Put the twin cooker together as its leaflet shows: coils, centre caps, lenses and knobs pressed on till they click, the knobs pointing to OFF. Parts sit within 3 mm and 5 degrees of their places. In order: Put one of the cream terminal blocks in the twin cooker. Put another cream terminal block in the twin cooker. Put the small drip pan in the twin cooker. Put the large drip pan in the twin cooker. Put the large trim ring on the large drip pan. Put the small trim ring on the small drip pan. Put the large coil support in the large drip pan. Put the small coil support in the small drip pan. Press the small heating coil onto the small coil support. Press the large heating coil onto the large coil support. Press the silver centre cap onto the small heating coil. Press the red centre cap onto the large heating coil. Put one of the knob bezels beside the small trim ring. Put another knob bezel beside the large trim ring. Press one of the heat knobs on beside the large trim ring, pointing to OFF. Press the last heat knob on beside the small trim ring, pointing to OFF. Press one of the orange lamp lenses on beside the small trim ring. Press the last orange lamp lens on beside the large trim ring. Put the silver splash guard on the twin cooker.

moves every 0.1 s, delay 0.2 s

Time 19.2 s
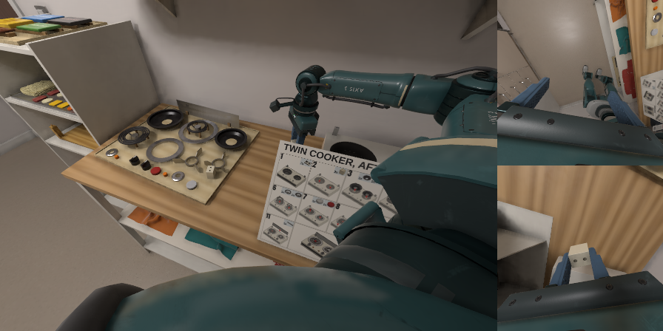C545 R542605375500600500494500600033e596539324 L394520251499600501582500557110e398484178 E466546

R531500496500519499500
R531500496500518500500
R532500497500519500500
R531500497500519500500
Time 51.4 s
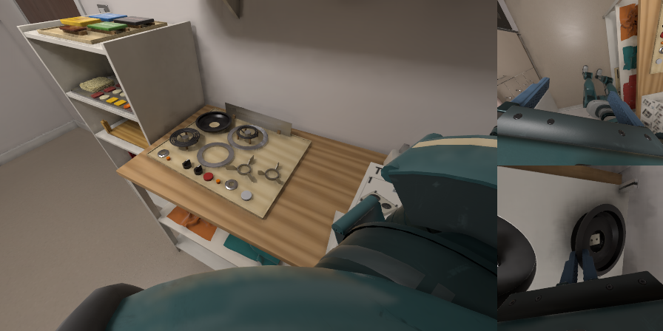C545 R680615333548587486582450471011e619543280 L394520251499600501582500557110e398484178 E466546

hold
R500501500
R500504500
R500505500
R500505500
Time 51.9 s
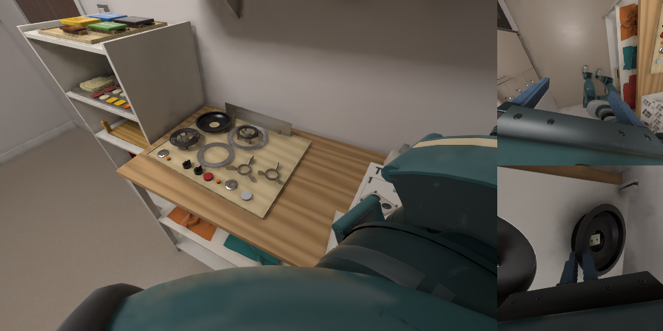C545 R680616333548587485582450472011e619543280 L394520251499600501582500557110e398484178 E466546

R500505500
R500505500
R500504500
R500505500
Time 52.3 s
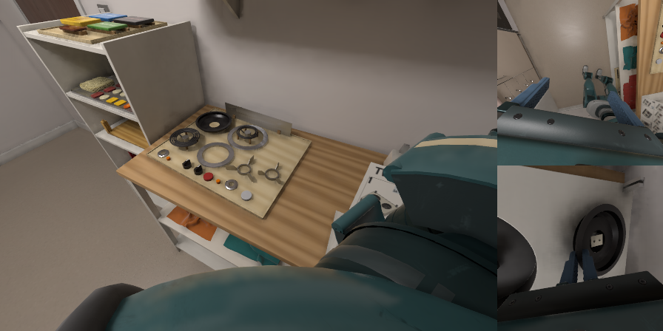C545 R680618333548587485582450471011e619544281 L394520251499600501582500557110e398484178 E466546

R500505500
R500504500
R500500500
hold
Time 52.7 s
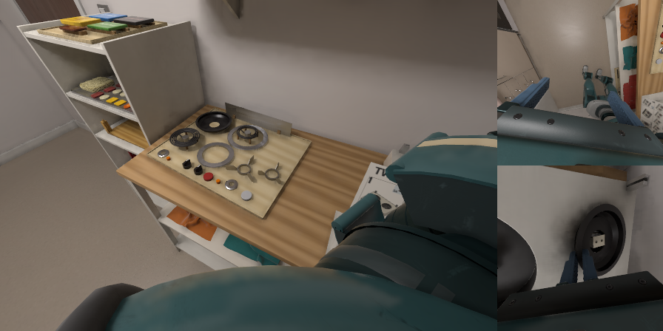C545 R681620333548587485582450471011e619545282 L394520251499600501582500557110e398484178 E466546

hold
hold
hold
hold
R499500500500500500514
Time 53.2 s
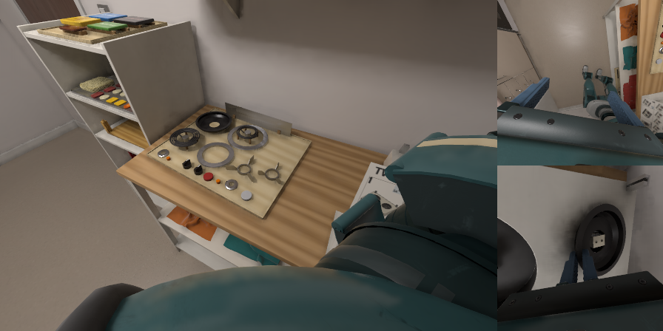C545 R681620333548587485582450471011e619544281 L394520251499600501582500557110e398484178 E466546

R498499500500500500507
R497499501
R496500502500500501503
R496500502
R496500502
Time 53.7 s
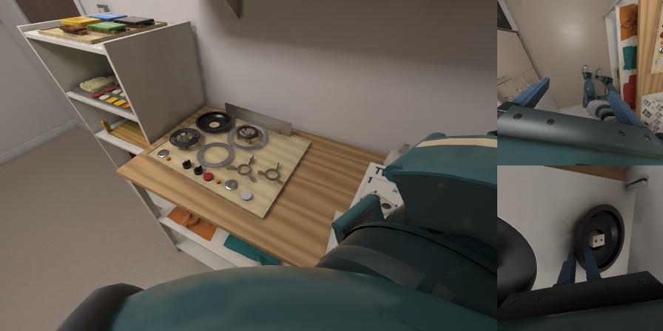C545 R680619333548587485582450471020e619544281 L394520251499600501582500557110e398484178 E466546

R496498501
R495497501
R495493501
R495490501
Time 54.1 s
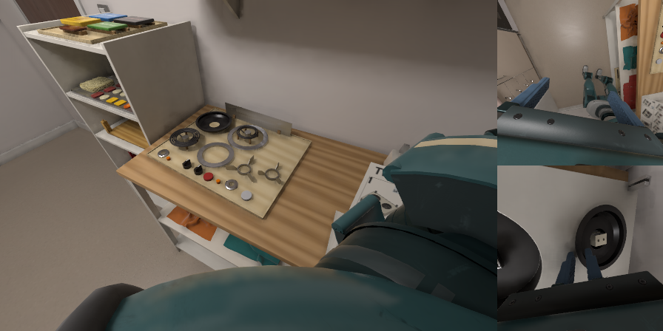C545 R678619334547587485582451471020e619543280 L394520251499600501582500557110e398484178 E466546

R496488500
R499485500
R500481500
R500479500
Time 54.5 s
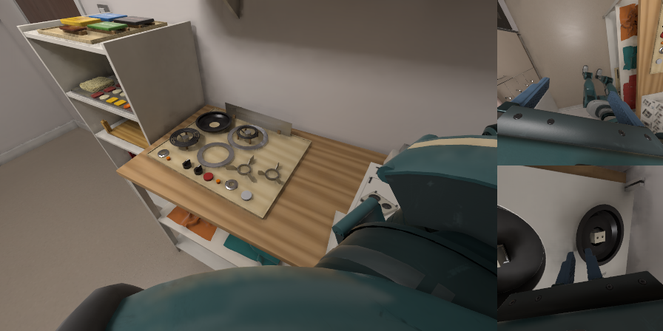C545 R676613334547587486582451471020e619541279 L394520251499600501582500557110e398484178 E466546

R500482500
R500487500e500499496
R500493500
hold
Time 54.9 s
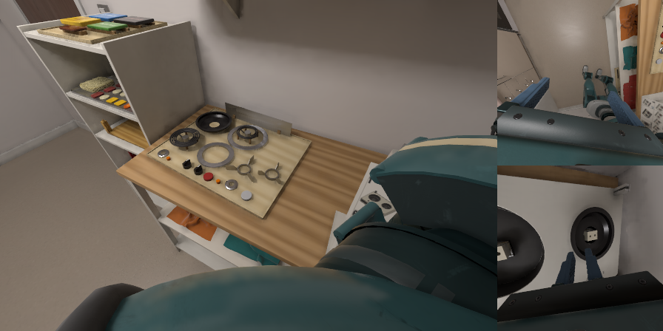C545 R676606334547587485582451471020e620539277 L394520251499600501582500557110e398484178 E466546

hold
hold
hold
B504502502
B514506507
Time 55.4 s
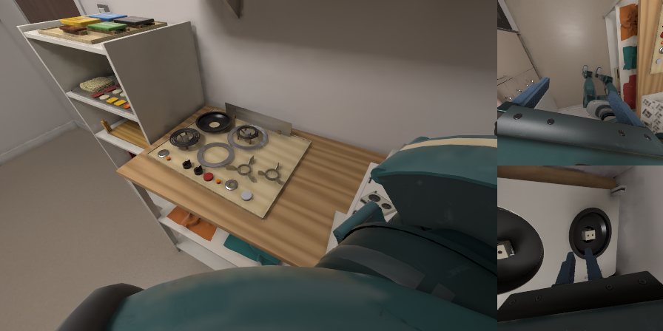C545 R676605334547587485582451471020e620539276 L394520251499600501582500557110e398484178 E466546

B528512513
B541518519
B549522522
B551523523
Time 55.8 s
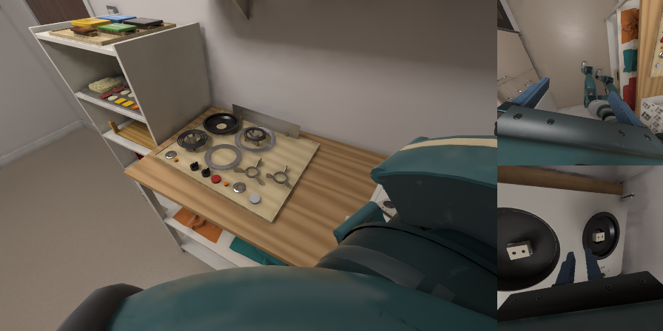C545 R676606334547587486582451471020e619539277 L394520251499600501582501557110e397484178 E466546

B546522522
B536517517
B523510511
R502501498500500500500 B509504504
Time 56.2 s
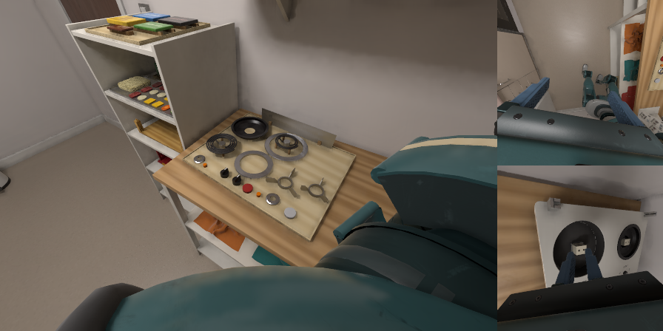C545 R677605334548587485582450471020e622539275 L394520251500600500582500557110e400484177 E466546

R503502499
hold
hold
hold
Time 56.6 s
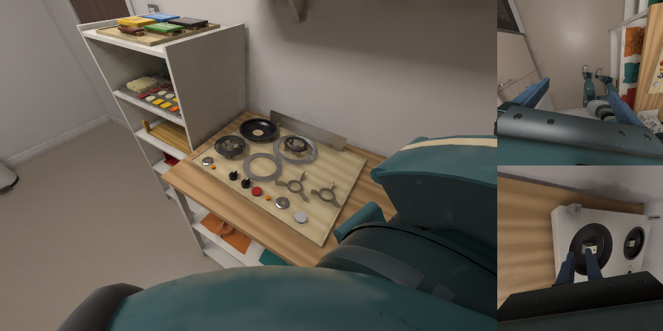C545 R676605334548587485582450471020e619539277 L394520251499600501582500557110e398484178 E466546

hold
hold
R499500500
R492500504500499500500
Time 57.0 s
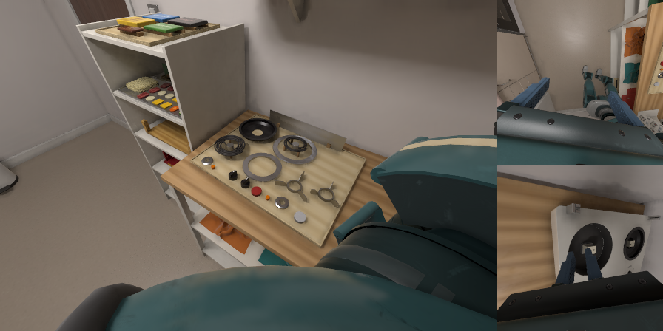C545 R676605334548587485582450471020e619539277 L394520251499600501582500557110e398484178 E466546

R483500508500497500500
R472500514500494499500
R463501518500492499500
R455501523499490500500e500501504
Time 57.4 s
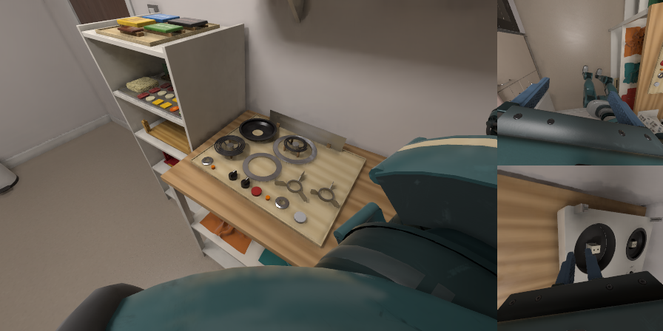C545 R667605339549586489583450477020e620538276 L394520251499600501582500557110e398484178 E466546

R451501526499488500500
R450500528500487499500
R450501528500487499500
R451501528500486499500e497503519
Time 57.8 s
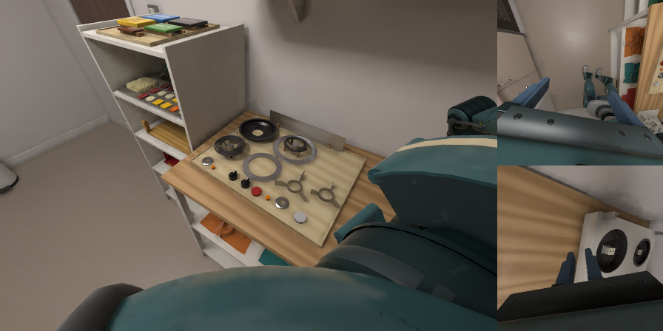C545 R649606349551586496585449490020e619537279 L394520251499600501582500557110e398484178 E466546

R450501529500486500500e495504521
R450500530500485500500e494502524
R451501529500485499500e492501526
R451501529500485499500e491502528
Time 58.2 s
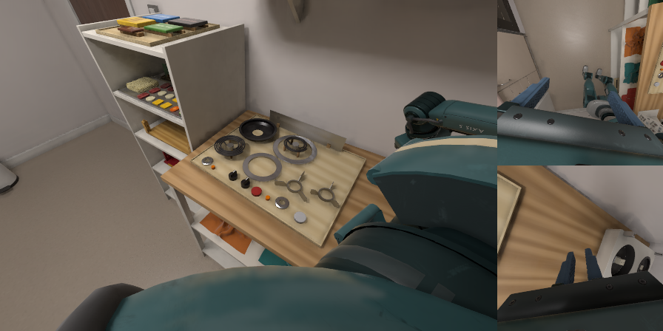C545 R625606363552585508584448511020e617538288 L394520251499600501582500557110e398484178 E466546

R450501529500485499500e489503529
R450500529500485499500
R450500528500485499500
R450500528500485499500
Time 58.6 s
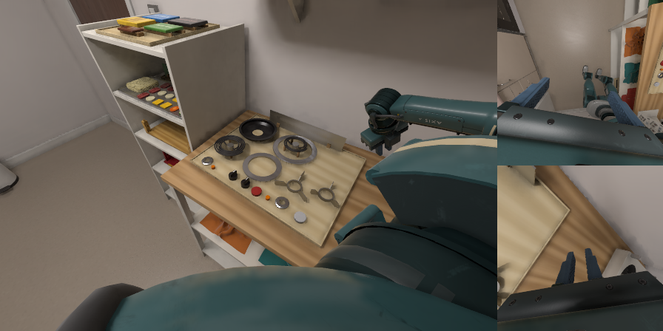C545 R603606375550584520579446529020e612538301 L394520251499600501582500557110e398484178 E466546

R449501528500485499500
R449501527501486500500
R449500526501486500500
R448500525501485499500
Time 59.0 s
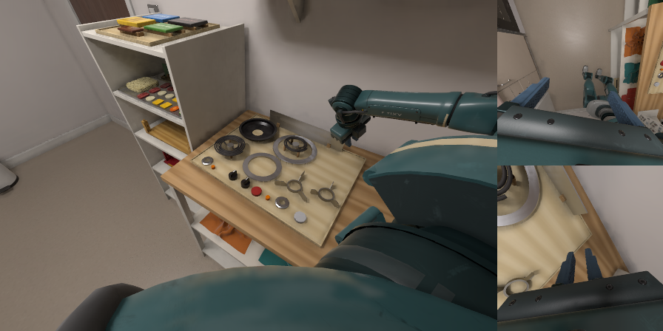C545 R581606387546584531570445545020e604540314 L394520251499600501582500557110e398484178 E466546

R447500525501486499500e473501529
R447500525501486500500
R448500525501486500500
R447501523500487499500
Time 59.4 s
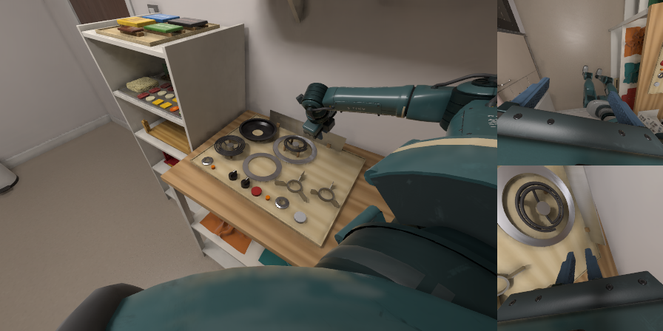C545 R558607399539583541558444559020e592541327 L394520251499600501582500557110e398484178 E466546

R447500522501487499500
R446500522501487500500
R447500521501488500500e463500518
R446501520501489500500
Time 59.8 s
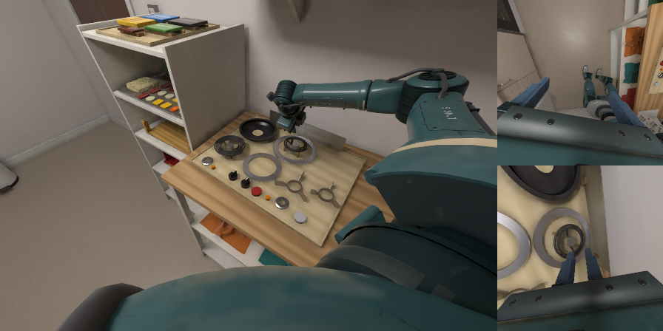C545 R538607407532582547547443567020e577543336 L394520251499600501582500557110e398484178 E466546

R445502520501489500500
R448511518501489500500
R453520516501489500500
R463530513501491500500
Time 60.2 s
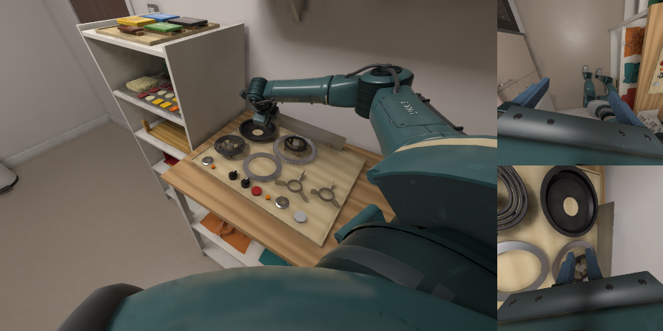C545 R515609416525582552535442574020e559544343 L394520251499600501582500557110e398484178 E466546

R475535509501492500500
R488530505501495500500
R496521502501497500500
R500511500
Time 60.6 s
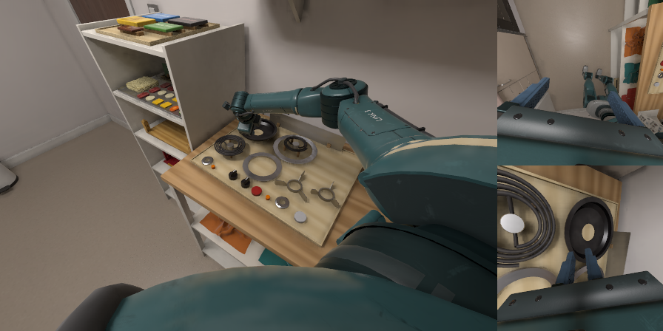C545 R503622420519581556526441577020e546551344 L394520251499600501582500557110e398484178 E466546

hold
R500500500
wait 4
R499503496
R498507493499500500500
